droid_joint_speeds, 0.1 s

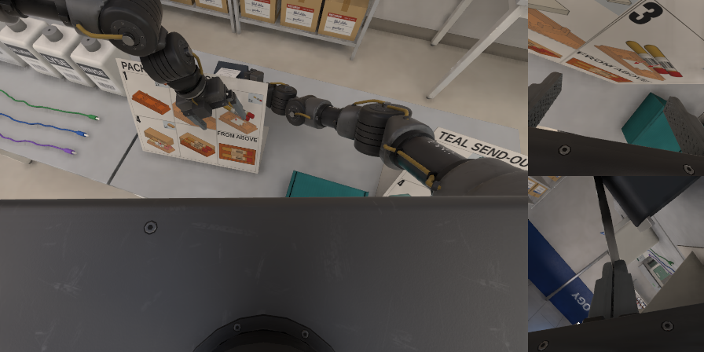R joints 52 4 -93 49 15 16 -4, 665 114 904, 49 86 -13, -41 10 -90, 0. L joints 98 28 -115 117 -50 -3 0, 457 110 985, 2 -31 -95, 6 -95 31, 108. Torso joints 823. Base. Camera 105 -1 1492, 35 0 -94, -1 -100 0

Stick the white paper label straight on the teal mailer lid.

[0.20, 0.33, 0.02, 0.73, -0.14, -0.38, 0.02, 1.00, 0.00, -0.02, 0.00, 0.01, -0.01, -0.01, 0.02, 0.02, 0.000, 0.000, 0.000, 0.00]
